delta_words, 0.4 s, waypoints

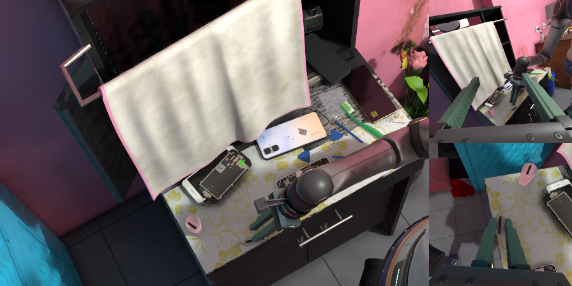R -80 1461 492, -55 83 -11, -19 0 98, 16. L -117 1168 245, 24 7 97, 94 24 -25, 80. Camera 1518, -11 89 44, 99 12 0

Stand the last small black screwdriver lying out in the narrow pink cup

R down 17 tipaway 0 L right 0
